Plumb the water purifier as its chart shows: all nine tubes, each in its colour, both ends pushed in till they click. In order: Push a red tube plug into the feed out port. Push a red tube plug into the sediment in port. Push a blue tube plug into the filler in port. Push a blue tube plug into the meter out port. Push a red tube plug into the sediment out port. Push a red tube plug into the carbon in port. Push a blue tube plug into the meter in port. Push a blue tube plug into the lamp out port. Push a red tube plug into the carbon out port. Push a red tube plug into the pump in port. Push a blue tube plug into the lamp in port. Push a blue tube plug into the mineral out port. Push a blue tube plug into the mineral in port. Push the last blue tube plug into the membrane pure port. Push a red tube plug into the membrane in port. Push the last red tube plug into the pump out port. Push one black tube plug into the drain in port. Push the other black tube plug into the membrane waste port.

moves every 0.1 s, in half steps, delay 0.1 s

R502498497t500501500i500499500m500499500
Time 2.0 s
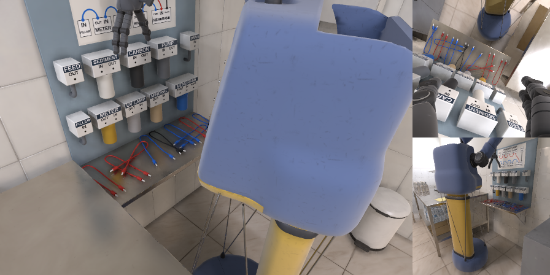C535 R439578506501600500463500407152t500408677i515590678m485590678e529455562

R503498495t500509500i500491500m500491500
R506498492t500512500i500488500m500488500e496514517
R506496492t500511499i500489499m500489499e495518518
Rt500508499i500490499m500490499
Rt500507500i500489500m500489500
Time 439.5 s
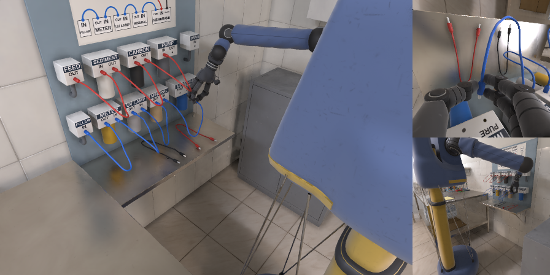C535 R492668573459590485435460435007t500484676i515513678m485515678e637586572

R458488527514488497500
R476492515508494498500
R489494505
R497496501503500499500
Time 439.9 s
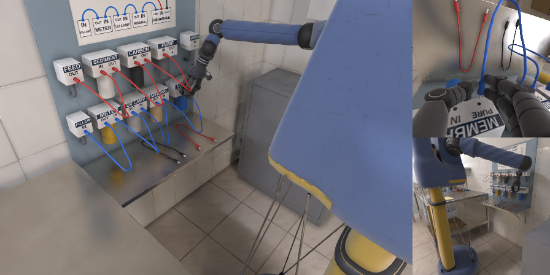C535 R484666579462592489440466427007t500484676i515513678m485515678e624582573

hold
hold
hold
hold
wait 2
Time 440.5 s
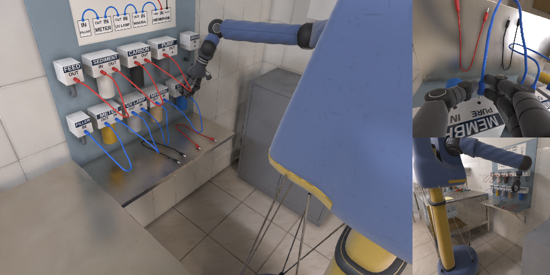C535 R484666579462592490440467427007t500484676i515513678m485515678e623582573

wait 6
R498498499
R493498503500498500500
R491498503
R491496503500498500500
R493496503
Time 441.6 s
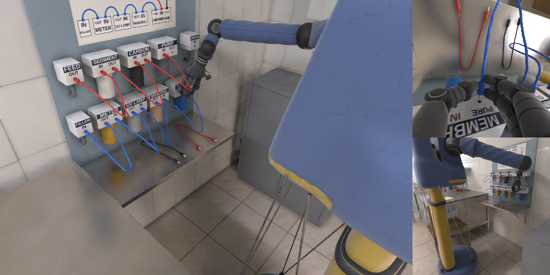C535 R483667580462592489441467427007t500484676i515513678m485515678e622582573

R494496501
R494496501
R493496503
R492496504
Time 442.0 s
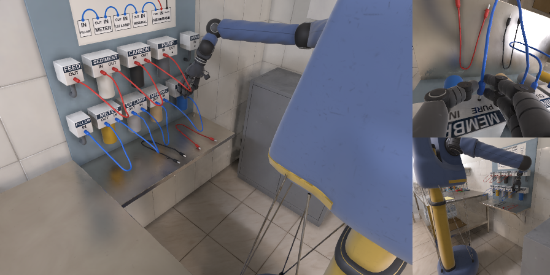C535 R482667581462592489441467426007t500484676i515513678m485515678e620582572

R491498506
hold
hold
hold
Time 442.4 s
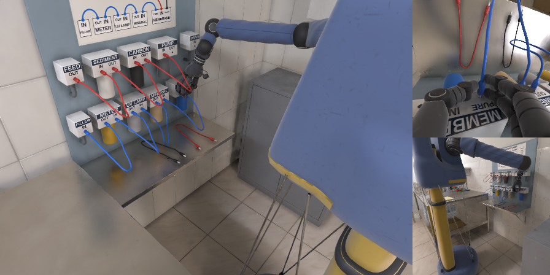C535 R480667583462592489441467426007t500484676i515513677m485515678e618581572

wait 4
R497496501
R494496501i500489496
R494496501t500510496i500494498m500492497
Rt500500499i500502500m500501499
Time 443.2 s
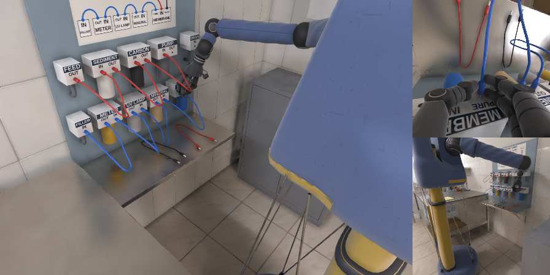C535 R480666583462592489441467426007t500484676i515513678m485515678e618581572

Rt500493500i500508500m500507500
Rt500492500i500509500m500507500
R499496497t500493500i500508500m500506500
Rt500497500i500504500m500503500
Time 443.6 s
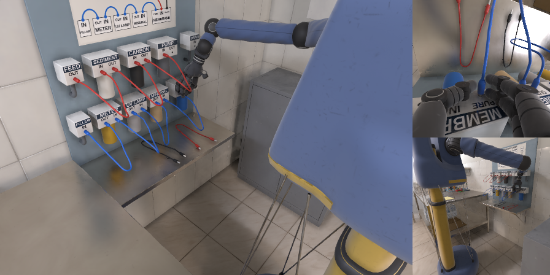C535 R479667584462592489441467426021t500477676i515520678m485521678e618581572

Ri500501500m500501500
R502498494502500501500t500501500
R509500487504508505500
R516500480505514511500
